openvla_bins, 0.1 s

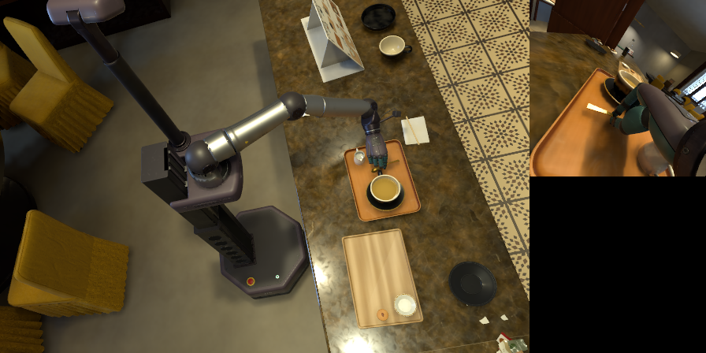R 470 -43 1608, 30 72 62, -3 66 -75, 0, tips 15 37 125, 17 50 125, 6 44 69, -10 42 61, -22 40 55. Base. Camera 1532, -21 -41 -89

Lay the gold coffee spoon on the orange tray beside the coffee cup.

128 128 128 128 128 128 0 128 128 128 128 128 128 128 128 128 128 128 128 128 128 128 128 128 128
